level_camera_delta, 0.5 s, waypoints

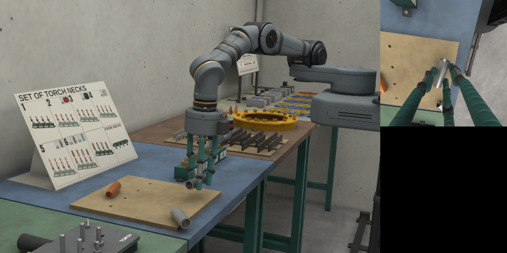R 40 425 1301, -3 100 2, 90 2 44, 39. Base. Camera 475, 1 21 98, 100 -3 0

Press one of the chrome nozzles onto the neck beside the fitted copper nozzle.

R500400518526550533491 B500500500
